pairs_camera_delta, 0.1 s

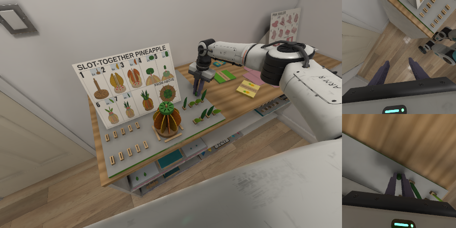R 155 -126 725, 0 62 79, 75 52 -41, 17. L -553 45 218, 0 62 79, 96 23 -18, 70. Base. Head -18 52. Camera 532, 0 -62 -79

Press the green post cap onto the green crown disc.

R: position x=-2 y=-15 z=-22 grip=-17 | L: position x=+0 y=+0 z=+0 | base forward=+0 left=+0 turn_left=+0.0
